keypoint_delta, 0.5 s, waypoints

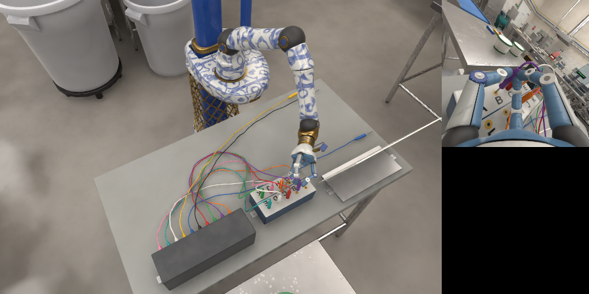R 236 984 514, -29 3 -96, -95 -13 28, 5, tips 0 -14 145, 6 7 143, -5 7 142. Base. Camera 2007, -3 83 56, 100 4 0

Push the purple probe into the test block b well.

R499495497517552503488549510t500525484i475481476m525482476 B500500500
